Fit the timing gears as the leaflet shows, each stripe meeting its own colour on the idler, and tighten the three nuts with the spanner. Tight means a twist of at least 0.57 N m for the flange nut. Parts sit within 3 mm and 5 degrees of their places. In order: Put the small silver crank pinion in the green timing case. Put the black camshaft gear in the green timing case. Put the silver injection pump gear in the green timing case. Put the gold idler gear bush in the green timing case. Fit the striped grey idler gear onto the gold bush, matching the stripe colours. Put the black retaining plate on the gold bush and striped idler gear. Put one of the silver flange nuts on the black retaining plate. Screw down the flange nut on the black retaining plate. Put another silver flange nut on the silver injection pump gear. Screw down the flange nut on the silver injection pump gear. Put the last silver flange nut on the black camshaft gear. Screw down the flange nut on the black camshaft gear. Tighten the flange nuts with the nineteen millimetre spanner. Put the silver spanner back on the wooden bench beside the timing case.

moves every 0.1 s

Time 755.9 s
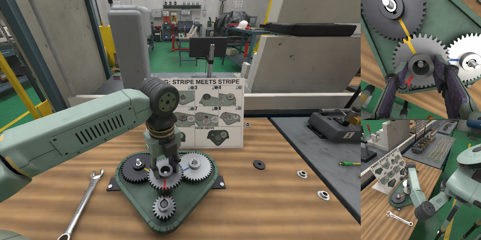C535 R488598326500600500583500556047e421550266

R500502499
R500502499
R500502500
R500502500
R500502500
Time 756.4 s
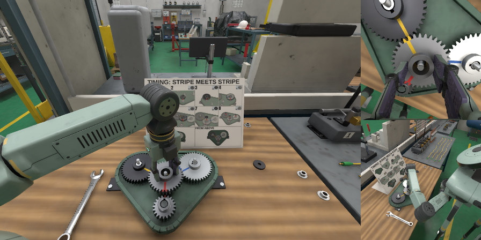C535 R488601326500600500583500556047e421551266

R500502499
R500502499
R500502500
R500502500
R500502500
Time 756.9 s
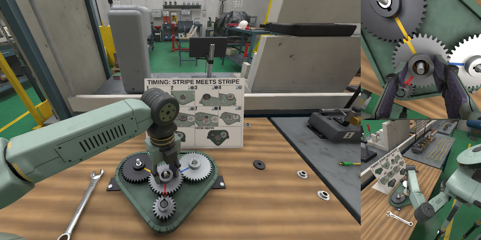C535 R488604326500600500583500556047e420552266

R500502499
R500502499
R500502500
R500502500
hold
